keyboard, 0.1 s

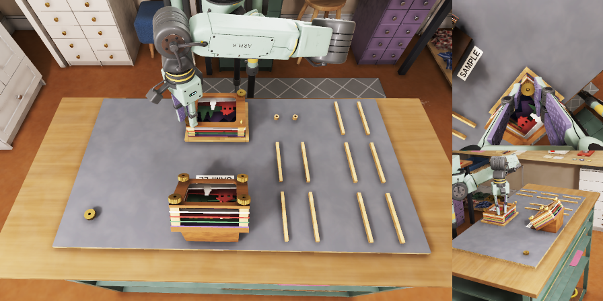R -107 551 448, -1 100 0, -62 0 79, 23. Base. Camera 1508, -2 85 53, 100 2 0

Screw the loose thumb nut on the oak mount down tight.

> d1 s1 e12 x9
